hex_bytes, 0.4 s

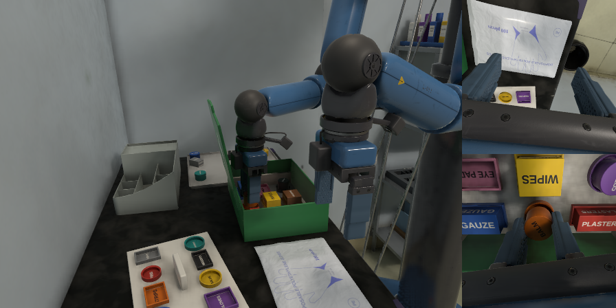R 30 386 733, -3 100 -1, 32 0 -95, 35. L 153 272 445, -1 100 -1, 16 -1 -99, 94. Base. Camera 432, -2 35 94, 100 5 0

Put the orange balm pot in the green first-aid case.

804801889800800800A55800800800800800800000800800800
